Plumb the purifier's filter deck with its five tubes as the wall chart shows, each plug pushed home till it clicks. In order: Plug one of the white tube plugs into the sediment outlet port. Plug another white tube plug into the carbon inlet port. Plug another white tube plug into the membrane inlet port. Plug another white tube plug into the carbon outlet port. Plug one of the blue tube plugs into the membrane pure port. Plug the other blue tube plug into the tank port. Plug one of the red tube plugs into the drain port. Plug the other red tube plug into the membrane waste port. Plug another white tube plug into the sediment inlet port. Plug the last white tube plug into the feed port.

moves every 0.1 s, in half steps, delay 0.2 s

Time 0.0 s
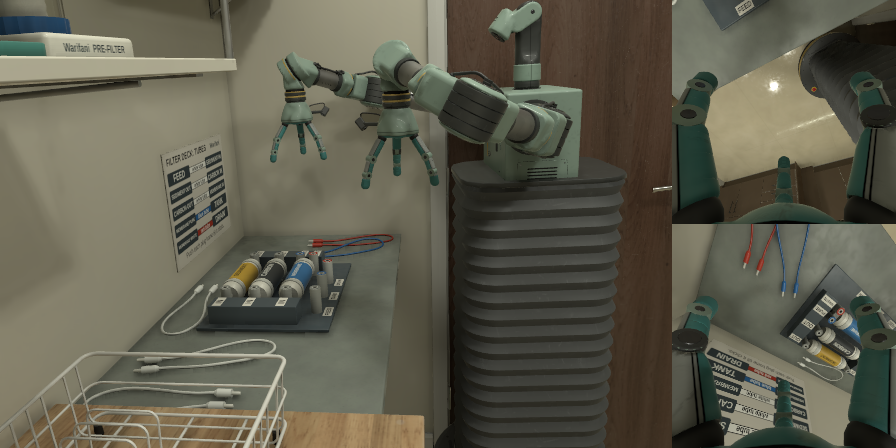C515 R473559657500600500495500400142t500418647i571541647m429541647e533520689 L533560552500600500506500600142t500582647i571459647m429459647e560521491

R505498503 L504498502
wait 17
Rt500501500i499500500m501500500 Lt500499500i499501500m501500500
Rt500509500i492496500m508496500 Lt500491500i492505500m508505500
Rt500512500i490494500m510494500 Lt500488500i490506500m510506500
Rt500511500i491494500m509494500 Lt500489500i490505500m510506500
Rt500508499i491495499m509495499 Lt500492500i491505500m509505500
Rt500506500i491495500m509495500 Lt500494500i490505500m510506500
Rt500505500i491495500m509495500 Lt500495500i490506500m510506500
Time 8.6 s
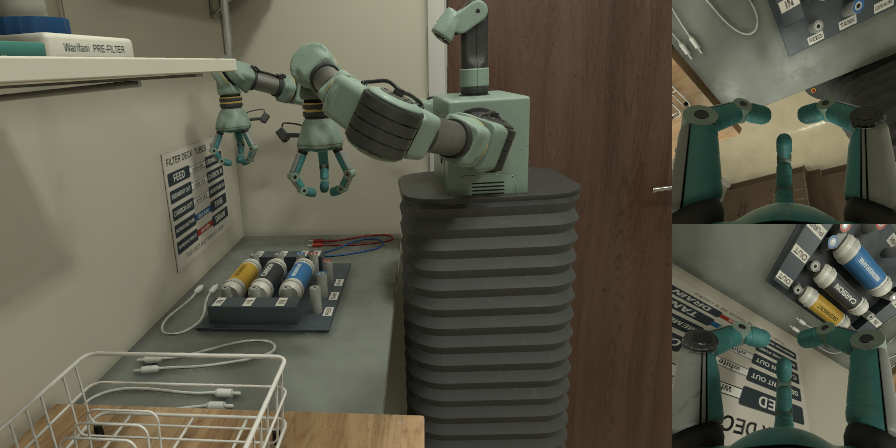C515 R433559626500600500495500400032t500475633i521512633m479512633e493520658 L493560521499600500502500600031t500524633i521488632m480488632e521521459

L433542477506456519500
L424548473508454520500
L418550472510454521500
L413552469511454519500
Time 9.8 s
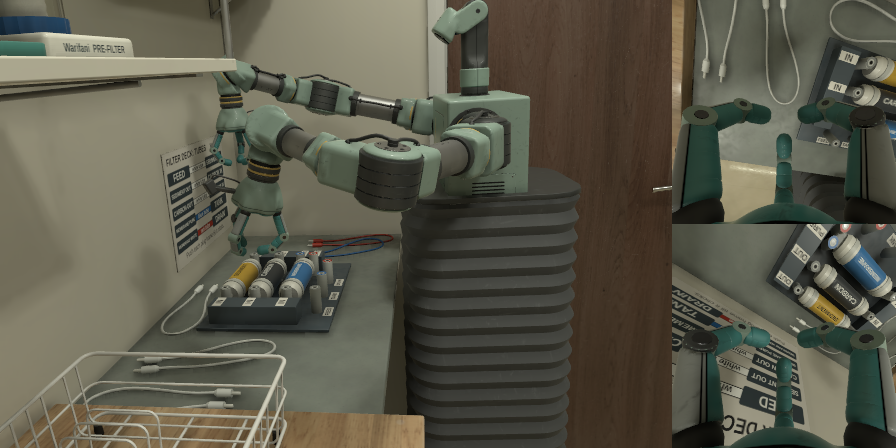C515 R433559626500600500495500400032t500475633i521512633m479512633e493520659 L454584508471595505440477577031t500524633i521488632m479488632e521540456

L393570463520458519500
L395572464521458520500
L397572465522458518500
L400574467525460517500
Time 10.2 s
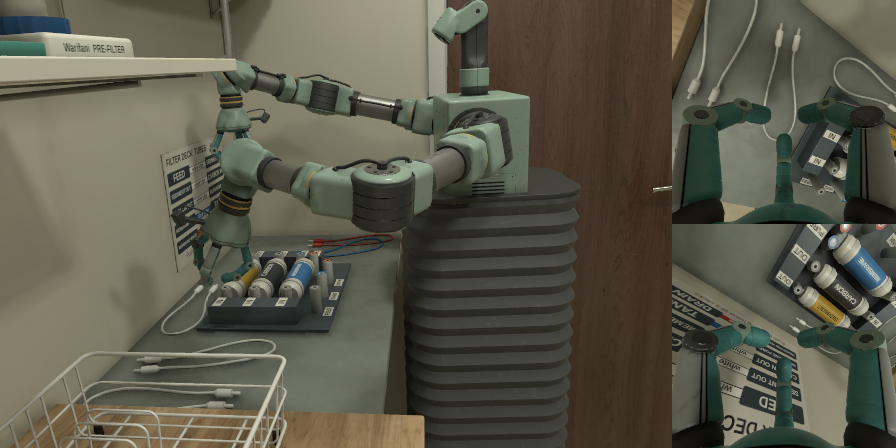C515 R433559626500600500495500400032t500475633i521512633m479512633e493520659 L436595502461592507427464558031t500524633i521488632m479488632e518549459

L404576469525460517500
L411580472525462517500
L421582480523464516500
L436582485520472514500
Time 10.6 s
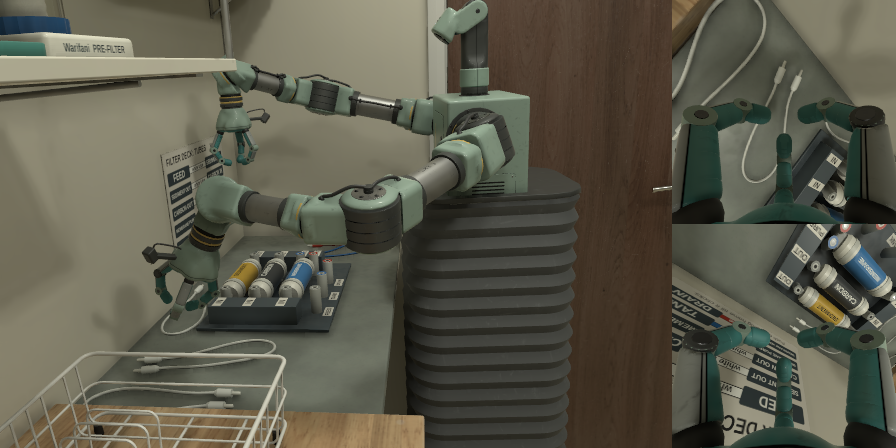C515 R433559626500600500495500400032t500475633i521512633m479512633e493520659 L419607496451587509420452536031t500524633i521488632m479488632e514558464

L449578490513480509500
L464570495508488506500
L478558500
L487538503
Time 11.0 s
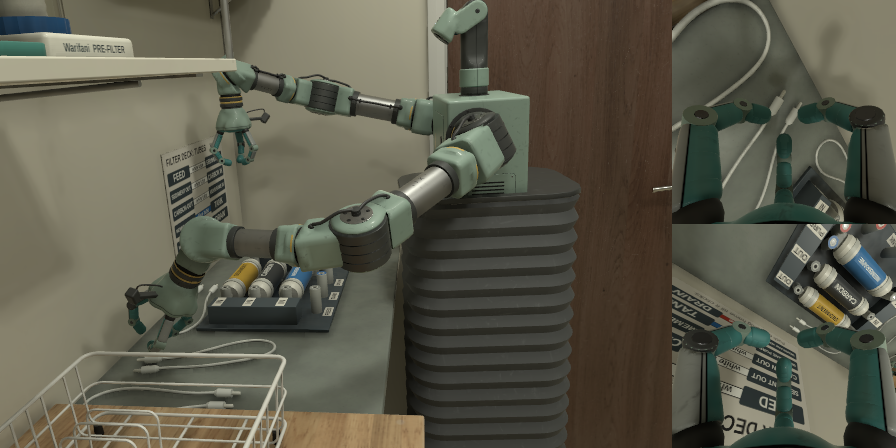C515 R433559626500600500495500400032t500475633i521512633m479512633e493520659 L408620493444582510419443516031t500524633i521488632m479488632e510567472

L496518503
hold
hold
hold
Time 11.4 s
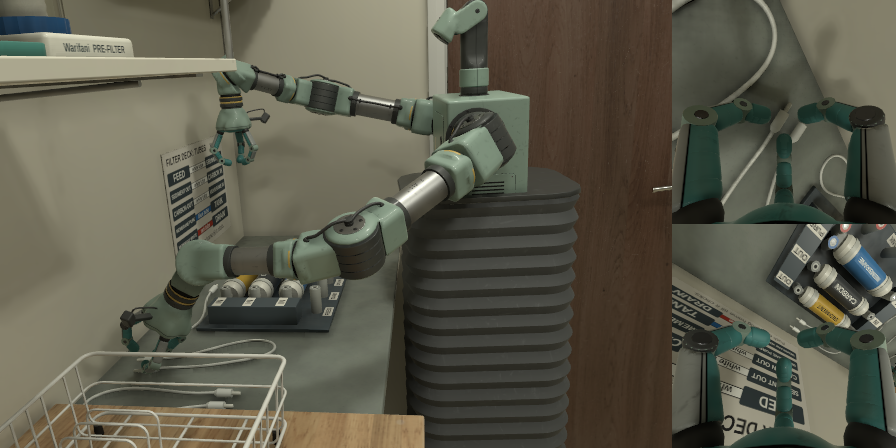C515 R433559626500600500495500400032t500475633i521512633m479512633e493520659 L404628492443582510420442513031t500524633i521488632m479488632e508572476

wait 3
L503494504
hold
hold
L499506511t500498499i498501499m502501499
L497516519500502500500t500495497i494503497m506503497
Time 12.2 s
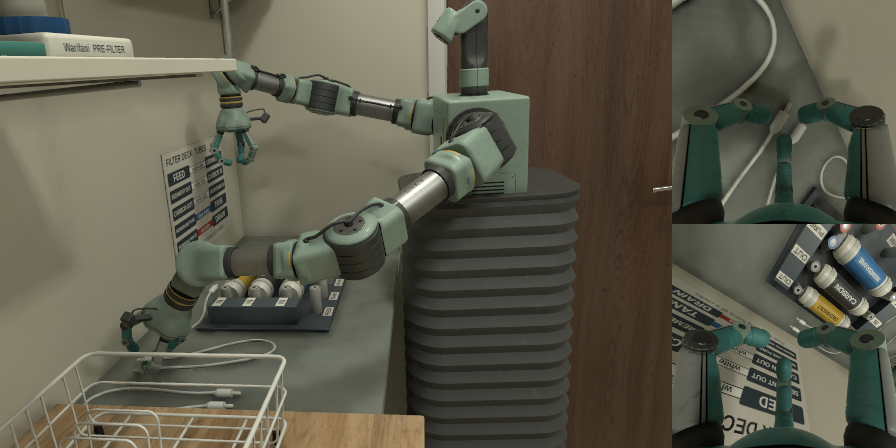C515 R433559626500600500495500400032t500475633i521512633m479512633e493520659 L404628493443581509420442513031t500524633i521488632m479488632e508572477

L494528524t500498499i498501499m502501499
L495532522500504500500t500495498i494503497m506503497
L498530517t500501501i500500501m500500501
L500526509t500497499i495503498m505503498
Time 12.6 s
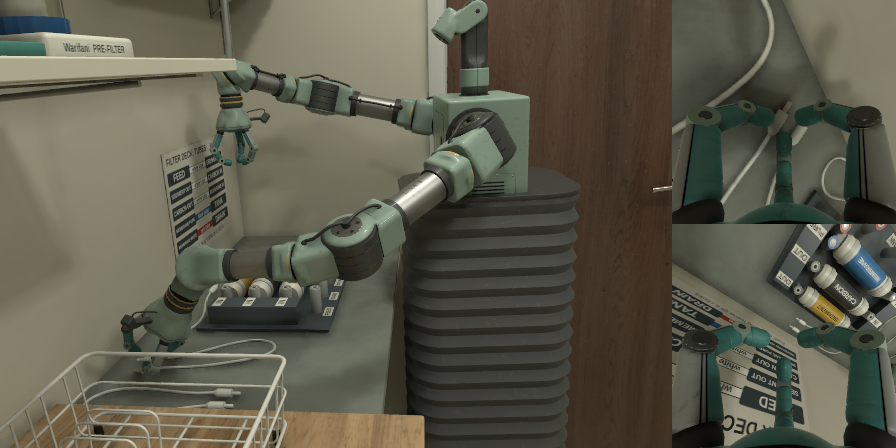C515 R433559626500600500495500400032t500475633i521512633m479512633e493520659 L403631495443582510420442514024t500521631i517490631m483490631e507573478

L502518505t500501502i503499503m497499503
L503510504
Li503497503m497497503
L504500502m499498501
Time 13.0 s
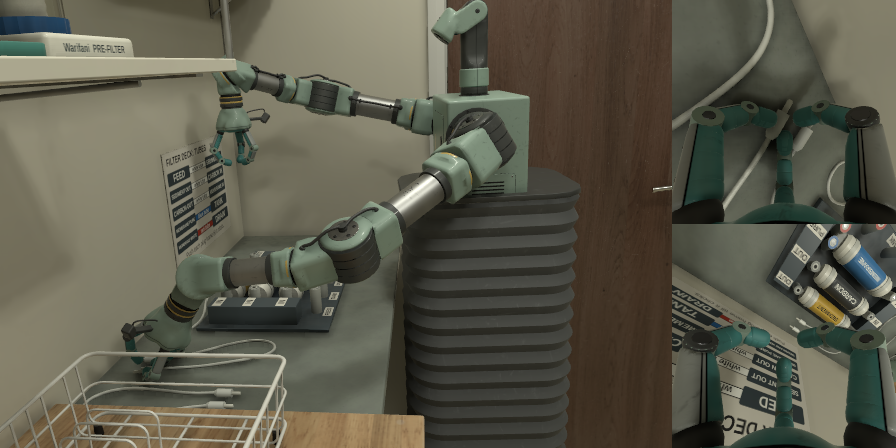C515 R433559626500600500495500400032t500475633i521512633m479512633e493520659 L402636496443582511420442515021t500520632i516492631m484492631e506575481

Lt500499500i500499500m501500500
Lt500496499i496502498m504502498
Lt500494497i493504496m508504496
Lt500492495i489506493m511506493
Lt500492495i489506493m511506492
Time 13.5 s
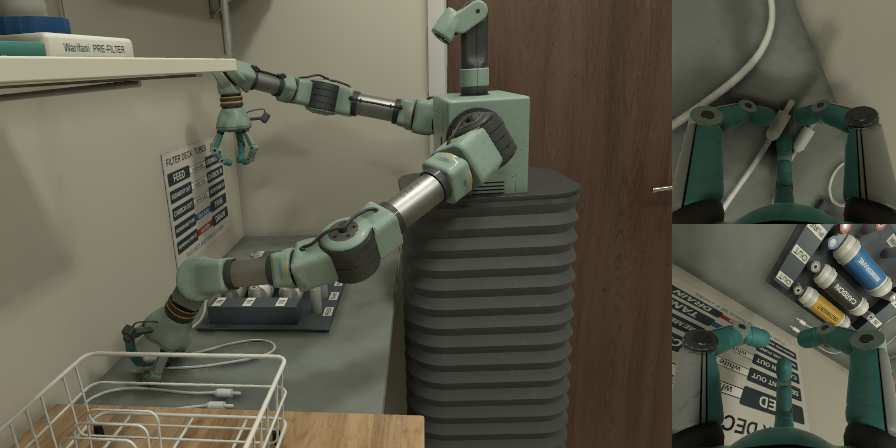C515 R433559626500600500495500400032t500475633i521512633m479512633e493520659 L402636496443582511420442515021t500519632i516491632m483491632e506575482

Li489505493m510504494
hold
hold
hold
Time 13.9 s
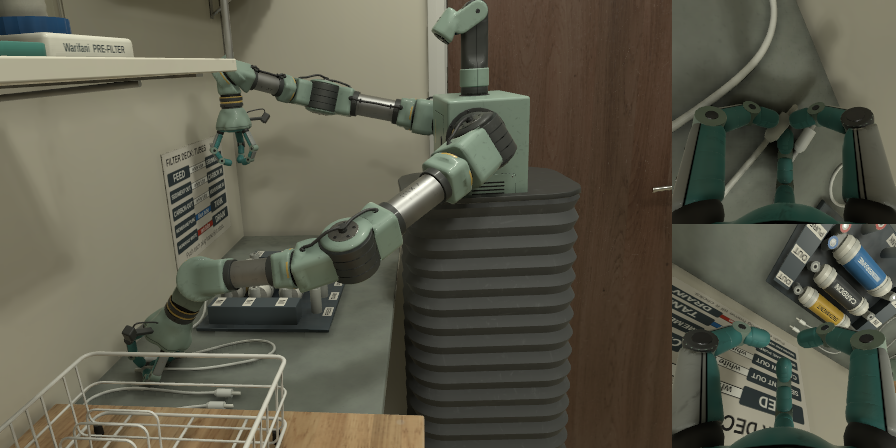C515 R433559626500600500495500400032t500475633i521512633m479512633e493520659 L402636496443582510420442515014t500515631i514493630m487494630e506576482

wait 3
L503496504
L503492504
L503486504
L504478502
L504470500
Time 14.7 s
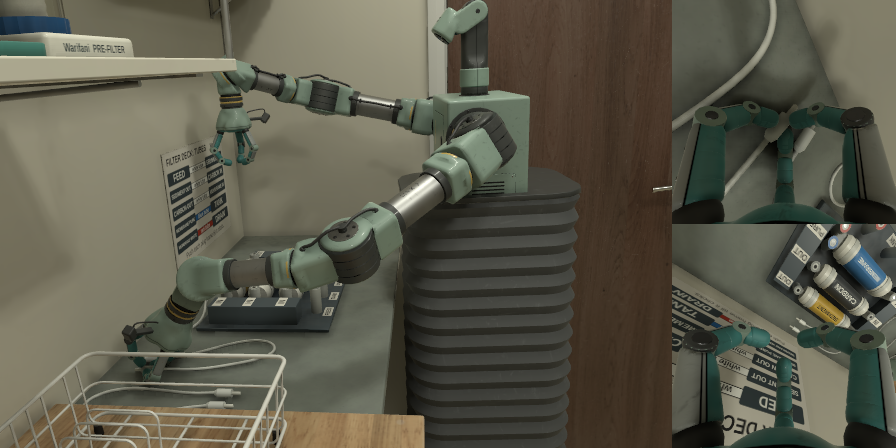C515 R433559626500600500495500400032t500475633i521512633m479512633e493520659 L402636496443582511420442515013t500515631i514493631m487494630e506576482

L506466501
L505466503
L503474504i489506492m510502494
hold
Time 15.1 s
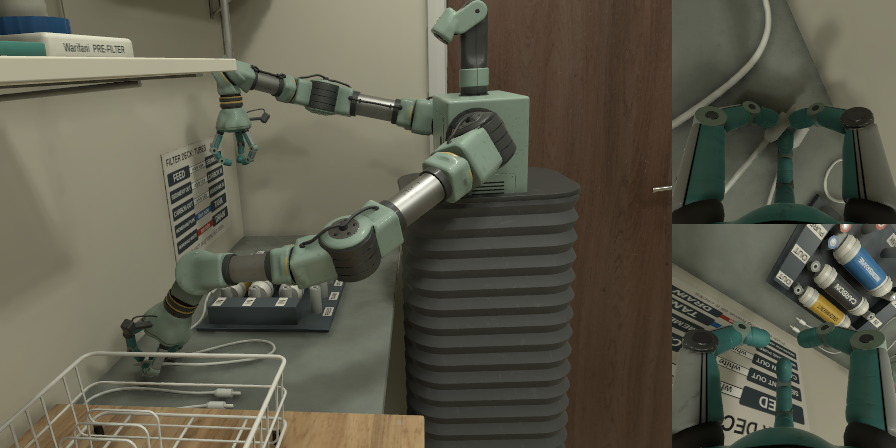C515 R433559626500600500495500400032t500475633i521512633m479512633e493520659 L403633496443581511420442515013t500515631i514493631m487494630e506574480

L503490504
hold
hold
hold
L501506503i488507491m511502493
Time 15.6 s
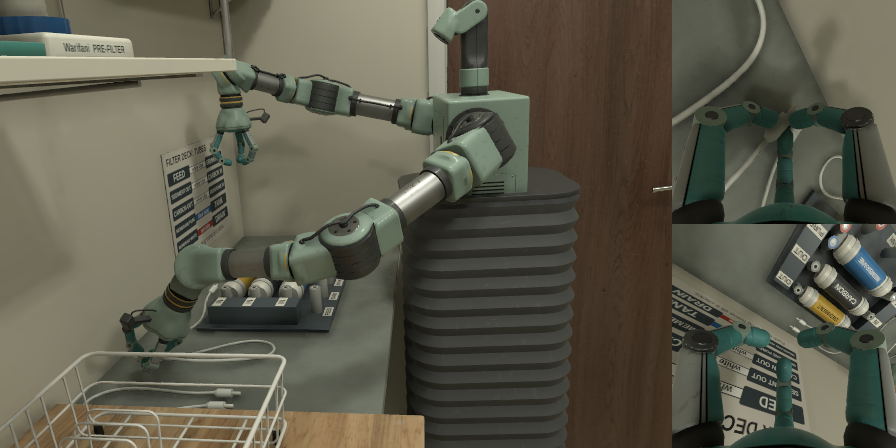C515 R433559626500600500495500400032t500475633i521512633m479512633e493520659 L402631496443582511420442515013t500515630i514493631m487494630e506573480

L496518503m512503493
L494528504t500493496i487507490
L494528504
L495520504
Lt500495497i490506493m509502495
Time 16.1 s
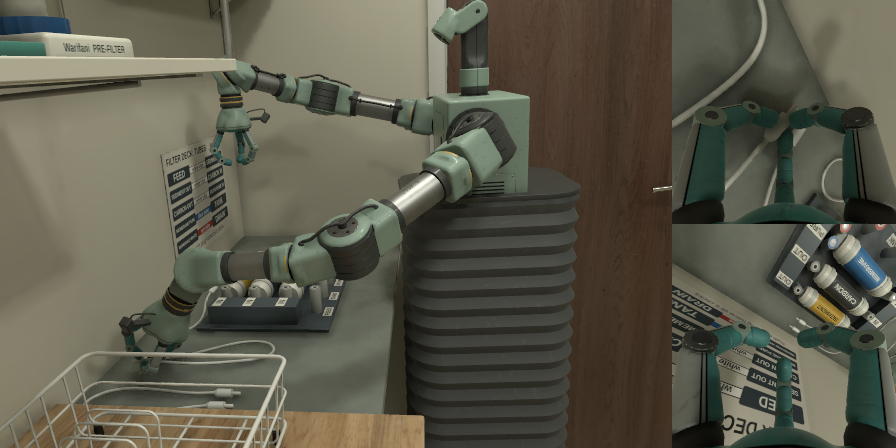C515 R433559626500600500495500400032t500475633i521512633m479512633e493520659 L402633496443582511420442515013t500515631i514493631m487494630e505574481

L503502504t500498499i496502498m503501498
Lt500501500i501500500m499500500
Lt500502500i502499500m498499500
Lt500504500i503498500m497498500
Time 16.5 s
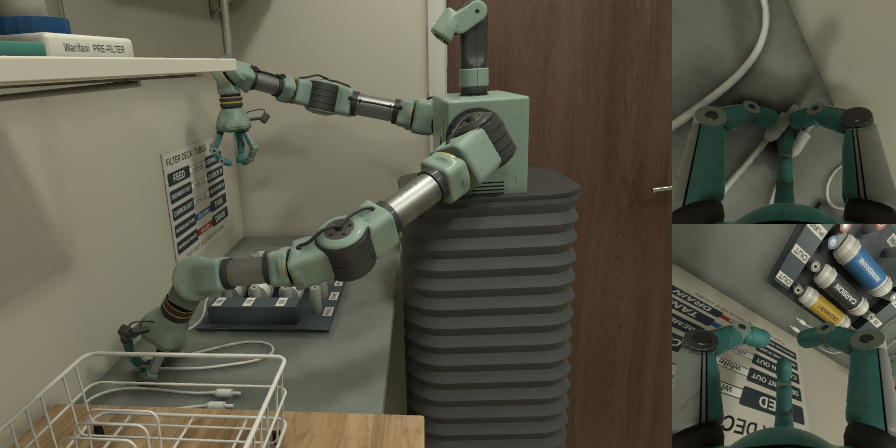C515 R433559626500600500495500400032t500475633i521512633m479512633e493520659 L401636497443582511420442515013t500515631i514493631m487494631e504575484

hold
hold
Lt500502501i501499501m498498501
hold
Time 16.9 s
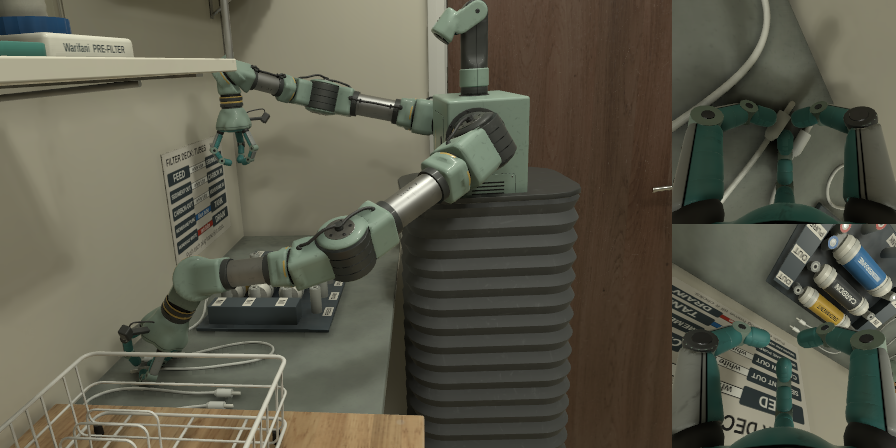C515 R433559626500600500495500400032t500475633i521512633m479512633e493520659 L401636497443582511420442515020t500518631i517492631m484493631e504575484

L508494502i500499501
L511494501
L513494500
L515496501
L513498502i501499501m500499501
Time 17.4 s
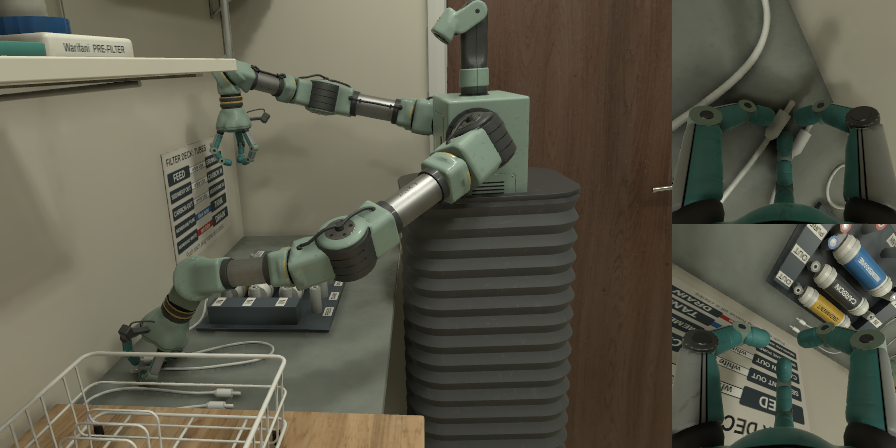C515 R433559626500600500495500400032t500475633i521512633m479512633e493520659 L401636496443582511420442515023t500520632i517491632m483491632e505575483

L508500502
hold
hold
hold
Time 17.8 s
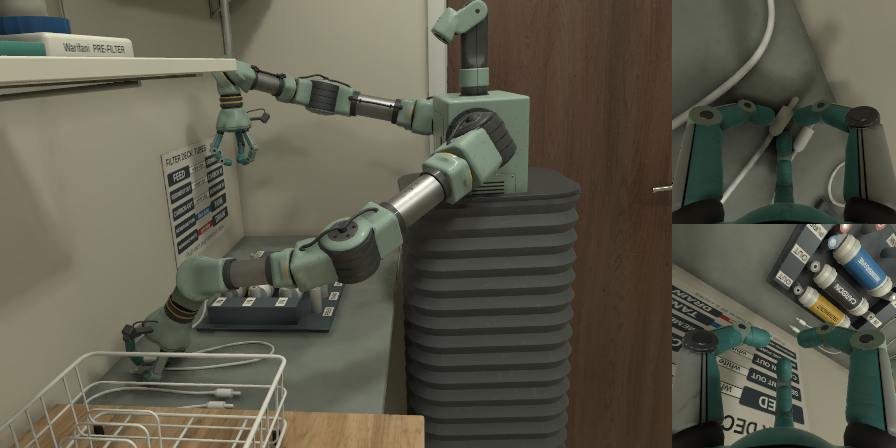C515 R433559626500600500495500400032t500475633i521512633m479512633e493520659 L402636496443581511420442515024t500520632i517490632m483490632e506575482

L504500502i500499500
Lt500497499i496502498m504502498
Lt500494497i492504495m508505495
Lt500491495i488506492m512507492
Lt500491495i488506492m512507492
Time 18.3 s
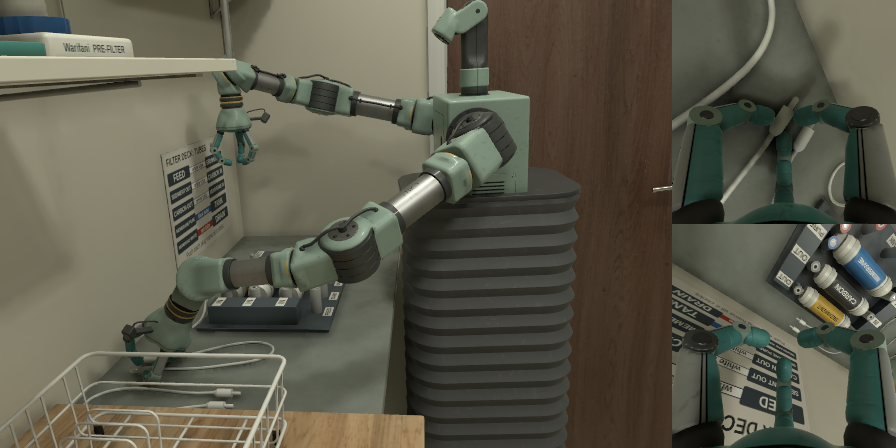C515 R433559626500600500495500400032t500475633i521512633m479512633e493520659 L402636496443582511420442515022t500519632i517491632m483491632e506575482

Lt500493497i487506492m513505492
Lt500495499
Lt500498501i487506491m514504491
Lm514504490
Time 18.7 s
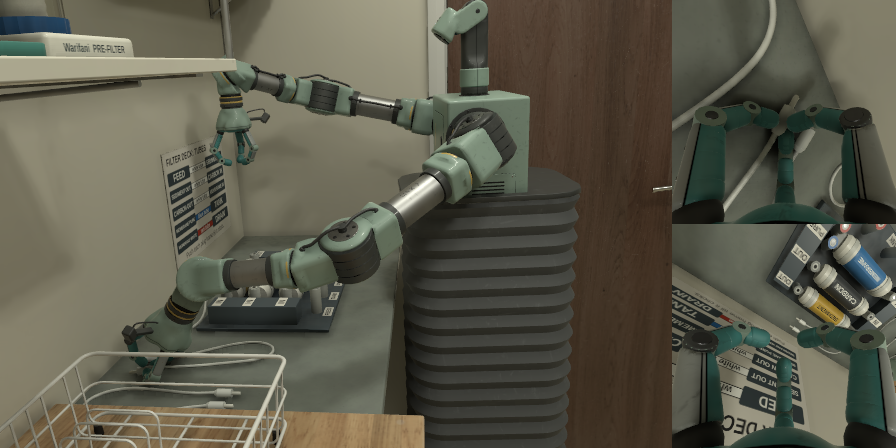C515 R433559626500600500495500400032t500475633i521512633m479512633e493520659 L402636496443582511420442515011t500511627i514494630m486495631e506576482

Lt500499502m515504489
Li486506490
hold
L504496502
L504492502
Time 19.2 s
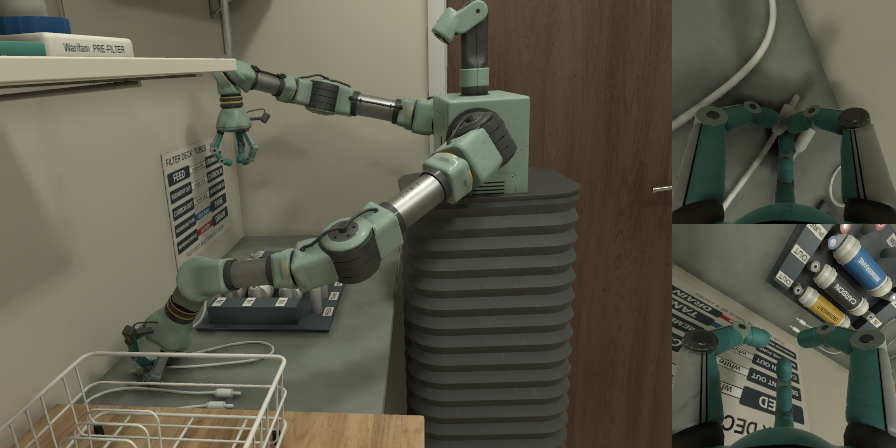C515 R433559626500600500495500400032t500475633i521512633m479512633e493520659 L402636496443581511420442515011t500510627i513494631m486495631e506576482

L504486502
L504480502t500500503i486505489m516503488
L504472502
L504468502t500499500
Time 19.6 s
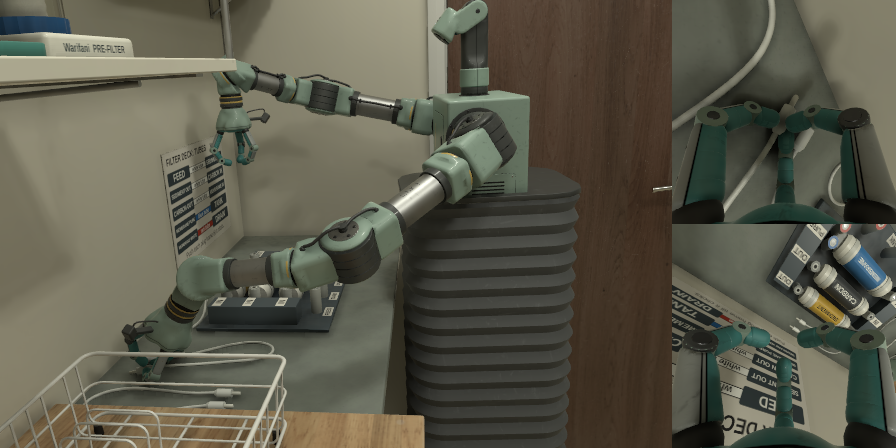C515 R433559626500600500495500400032t500475633i521512633m479512633e493520659 L402636496443581511420442515011t500511628i513494631m486495631e506575482

L504466505t500498499m515502489
L504472505t500497498i486504490
hold
L504490502
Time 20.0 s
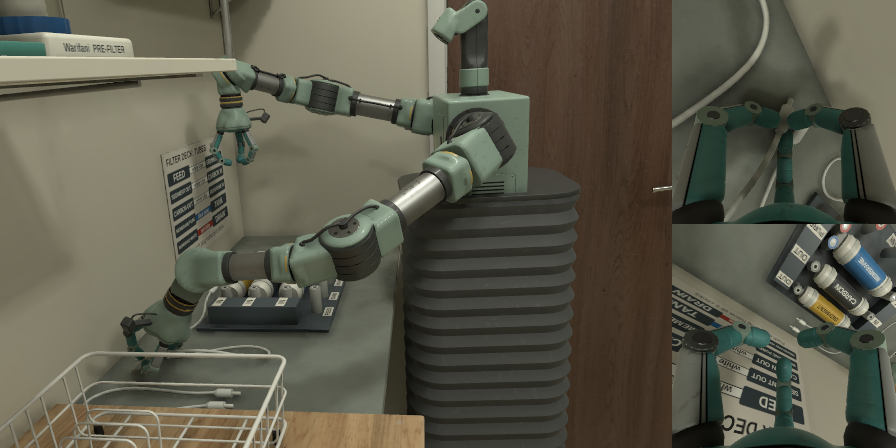C515 R433559626500600500495500400032t500475633i521512633m479512633e493520659 L403631496443581511420442515011t500513630i513494630m488493630e506573480

hold
hold
Li486503491
Lm513504491
hold
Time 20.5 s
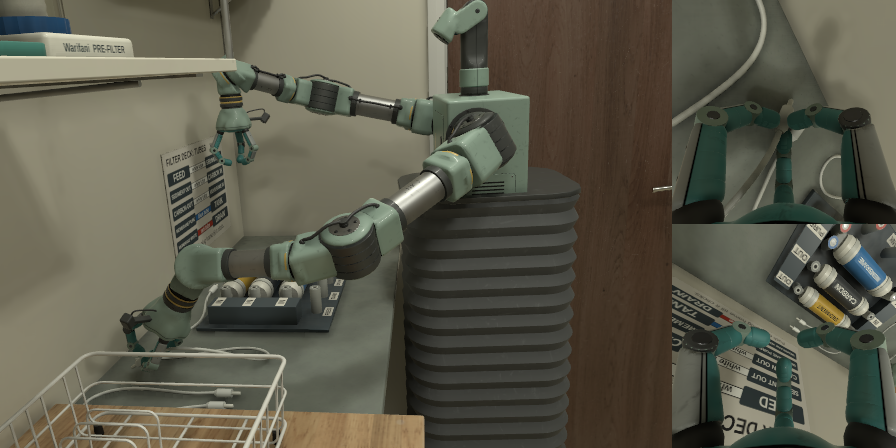C515 R433559626500600500495500400032t500475633i521512633m479512633e493520659 L403631496443582511420442515011t500513630i513494630m488493630e506573479

hold
hold
hold
Lm512505491
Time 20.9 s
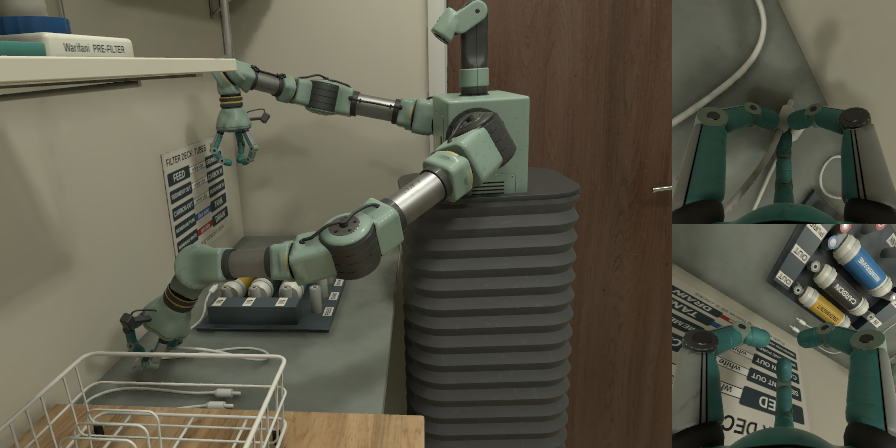C515 R433559626500600500495500400032t500475633i521512633m479512633e493520659 L403630496443581511420442515011t500513630i512493630m488493630e506573479

L505500503i488505491
L508510502t500495497
L511522501
L513528500
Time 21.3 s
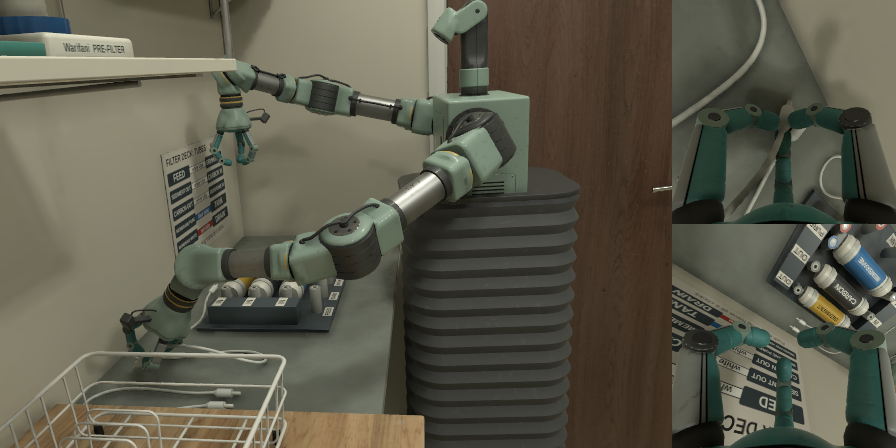C515 R433559626500600500495500400032t500475633i521512633m479512633e493520659 L403631496443581511420442515010t500514631i511492630m489493630e506573479

L513526500i490506492m511505492
L511520501
L508514502t500497499i494504496m506504496
Lt500500501i499501499m500501499
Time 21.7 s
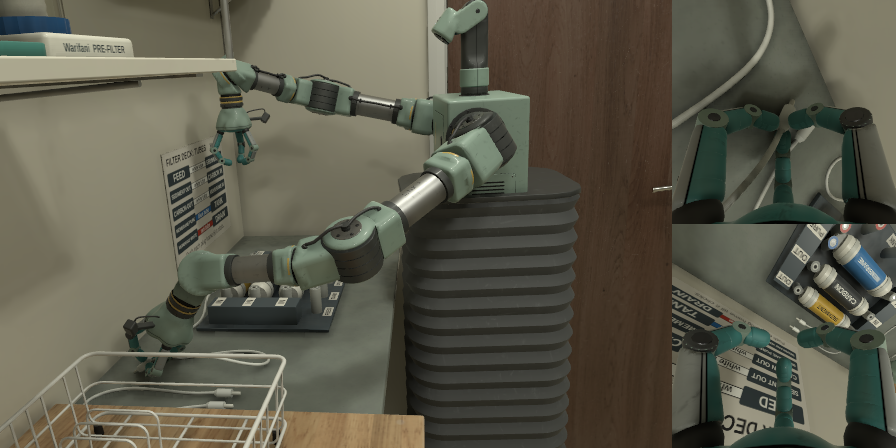C515 R433559626500600500495500400032t500475633i521512633m479512633e493520659 L404634496443581511420442515011t500514630i511492630m489492630e507575479

Lt500502501i501500499m499500499
Lt500503501i502499499m498499499
Lt500504501i503499499m497499500
Li503499501
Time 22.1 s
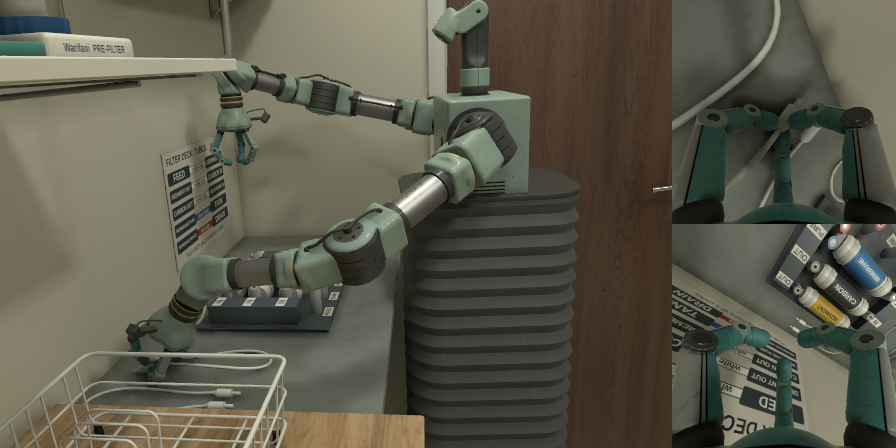C515 R433559626500600500495500400032t500475633i521512633m479512633e493520658 L404636496443581511420442515012t500514630i511491631m489491630e508576479

Li504499502m497499501
hold
Li503498501
L504494502
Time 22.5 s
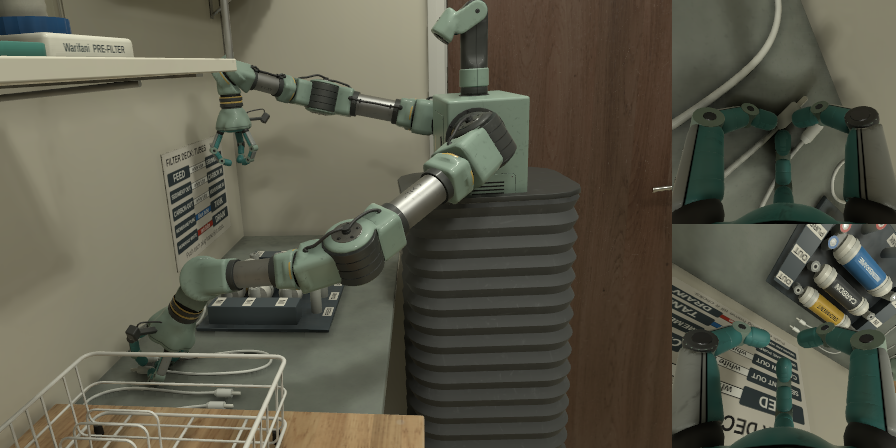C515 R433559626500600500495500400032t500475633i521512633m479512633e493520659 L404636496443582511420442515018t500518631i514491630m486491630e507576480

hold
hold
Li500499500
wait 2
L491496500i499500500
L481496497
L480498499i499501500
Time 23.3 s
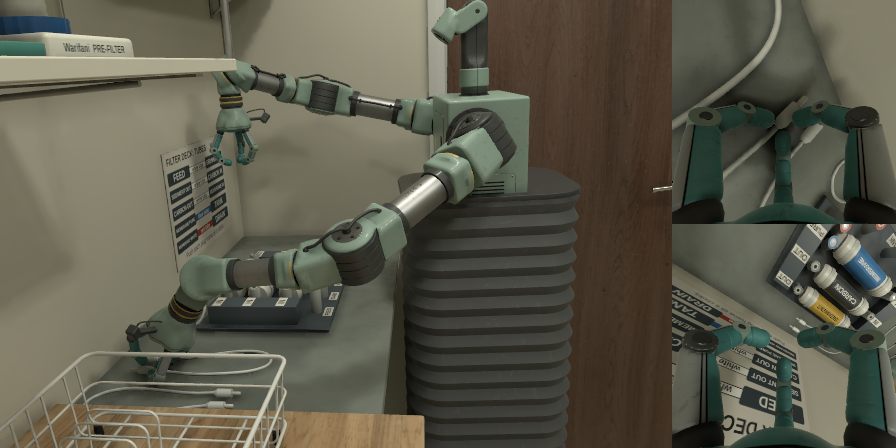C515 R433559626500600500495500400032t500475633i521512633m479512633e493520659 L404636496443582511420442515021t500518631i516489631m485490631e507575480

L488500501
hold
hold
hold
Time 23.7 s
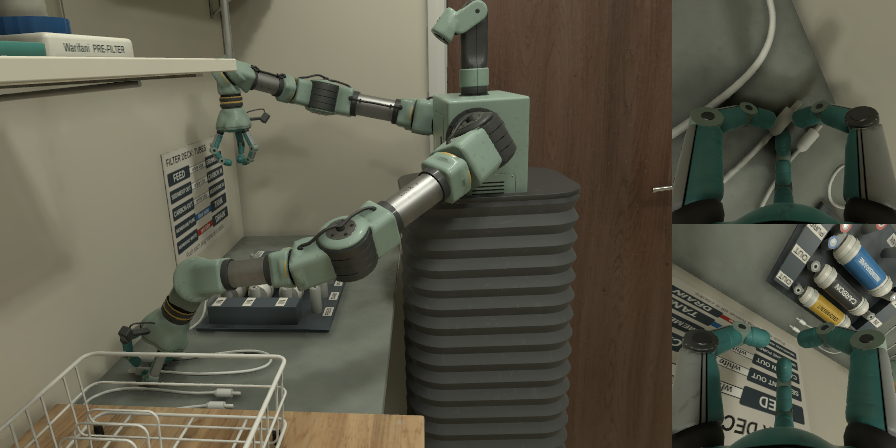C515 R433559626500600500495500400032t500475633i521512633m479512633e493520659 L401636495443582511420442515020t500518631i515490630m485490631e505575483

Lt500501502i503500502m498500502
Lt500499500i499502500m502502500
L503500504t500495498i494504497m506504497
Lt500491495i489506493m511506493
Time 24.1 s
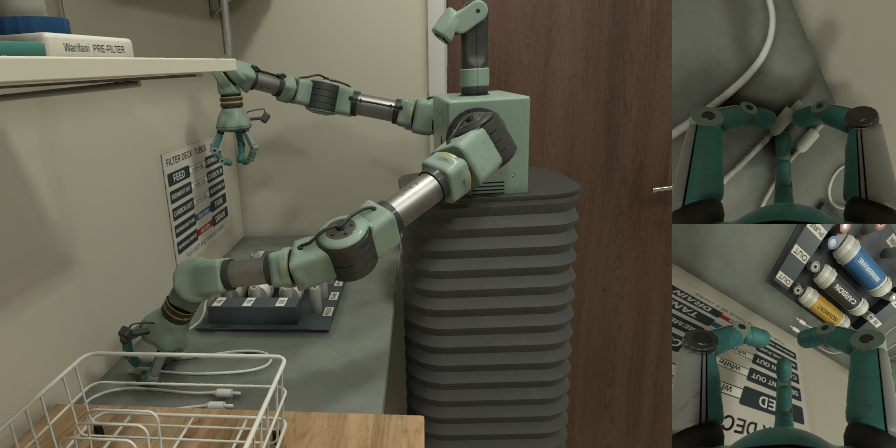C515 R433559626500600500495500400032t500475633i521512633m479512633e493520659 L401636495443582511420442515020t500519632i515491631m484491631e505575483

Lt500491495i488506492m512507492
Lt500493497i487506492m513506492
Lt500495499
Lt500497501i486505490m514505490
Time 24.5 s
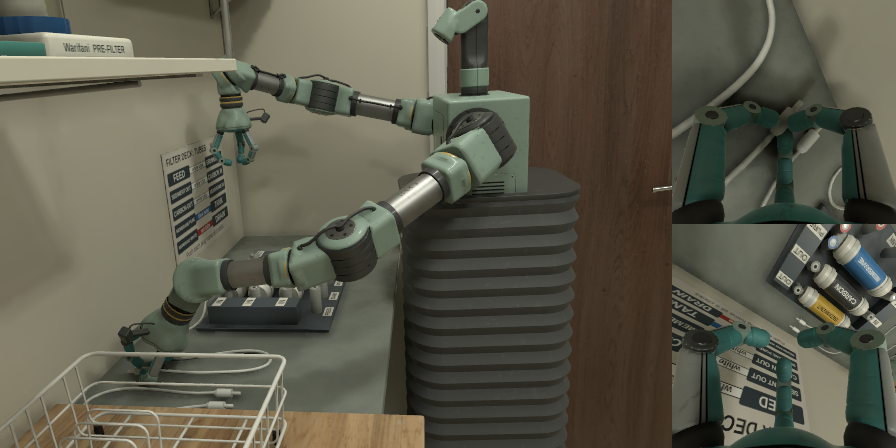C515 R433559626500600500495500400032t500475633i521512633m479512633e493520659 L401636495443582511420442515012t500512627i514494630m486494630e505575483

Lt500499502
Li485505489
Lt500500503m515504489
L504496502
hold
L504492502i484505488m515504488
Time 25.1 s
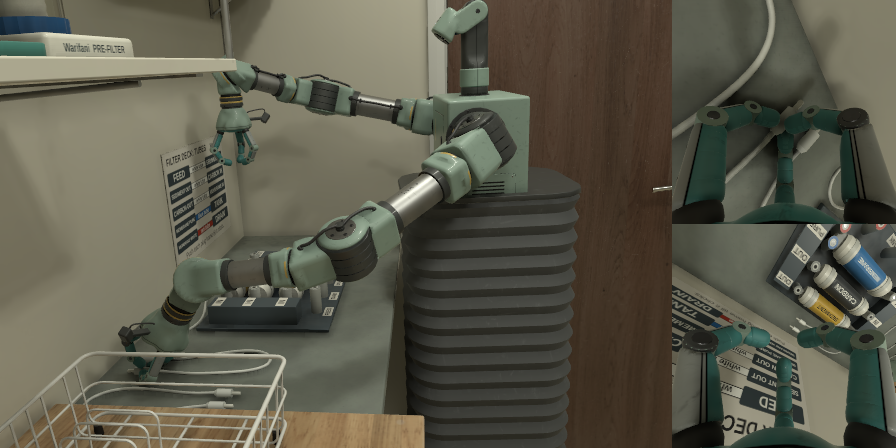C515 R433559626500600500495500400032t500475633i521512633m479512633e493520659 L401636495443581511420442515010t500510626i514494631m486494631e505575483

L504486502
L504478502t500501504i484504488m516504488
L504472502
L504466502
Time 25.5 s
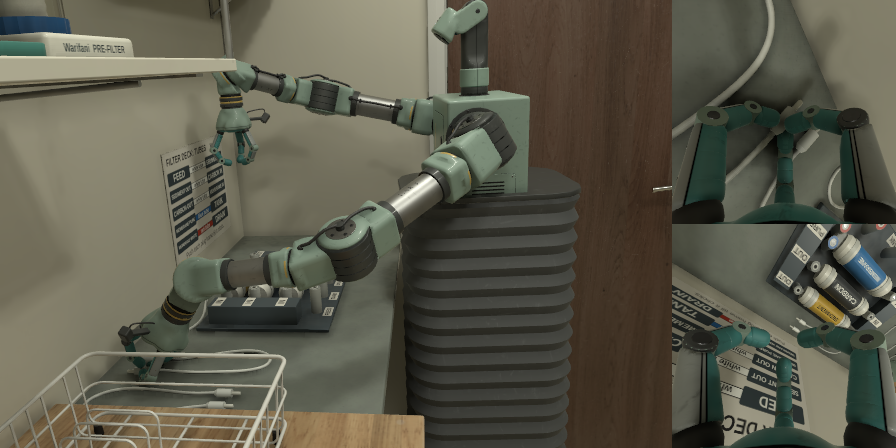C515 R433559626500600500495500400032t500475633i521512633m479512633e493520659 L401636495443581511420442515010t500510627i514494631m487494631e505575483

L505466503t500499500m516503488
L505472503
Li484503488
hold
